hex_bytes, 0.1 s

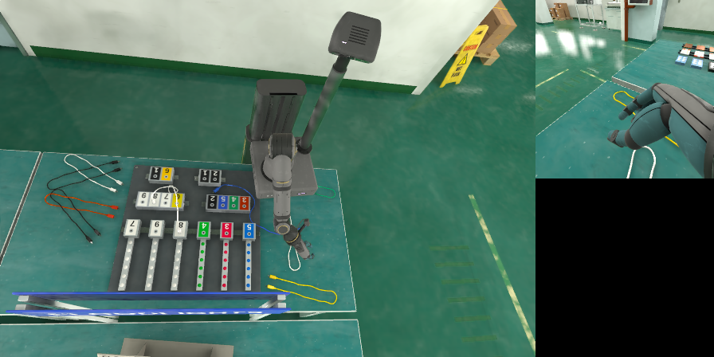R 375 1229 323, 64 73 22, 22 10 -97, 11, tips 12 22 105, 13 56 105, 6 36 62. Base. Camera 1366, 13 88 46, 99 -15 0

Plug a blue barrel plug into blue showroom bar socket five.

7BF834883856836724DC6800800800800800800800800800800800800
